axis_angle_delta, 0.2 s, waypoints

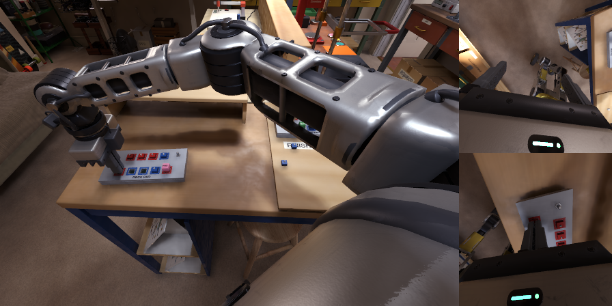R 507 18 42, 0 0 -100, 85 -53 0, 2. L 290 340 316, 0 0 -100, 30 -96 0, 110. Base. Head -34 49. Camera 104 -44 432, 55 -37 -75, -56 -83 0

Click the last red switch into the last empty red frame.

right position: 0.0 0.0 -1.4; rotation: -0.45 0.82 0.36 0.1; gripper: 0.0
left position: 0.1 0.0 0.0
base: 0.0 0.0 0.0
